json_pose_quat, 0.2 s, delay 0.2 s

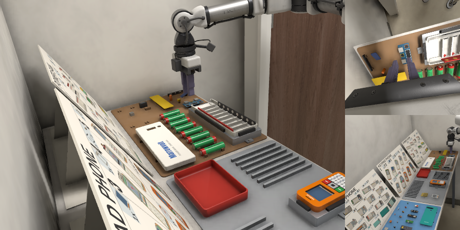R 635 -370 52, 0 0 -100, -41 91 0, 24. Base. Camera 670 556 405, 3 -90 -43, -99 2 -10
{"arm": {"position": [0.635, -0.370, 0.052], "rotation": [0.002, 0.208, -0.978, -0.001], "gripper": 0.024}, "base": [0.000, 0.000, 0.000]}

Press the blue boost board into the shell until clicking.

{"arm": {"position": [0.620, -0.375, 0.025], "rotation": [-0.001, 0.212, -0.977, 0.002]}}
